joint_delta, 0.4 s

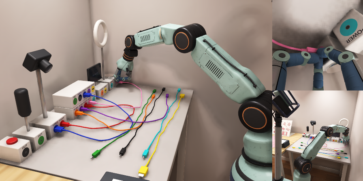R joints 31 36 58 14 47 -39, 658 -353 38, 44 -18 -88, 90 10 43, 0, tips 0 -6 132, 9 1 144, -4 4 142. Torso joints 51. Base. Camera 150 843 446, 30 -89 -35, -95 -32 -2

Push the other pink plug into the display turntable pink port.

R499500501499498501519t500500500i512513505m481508506 B500500500
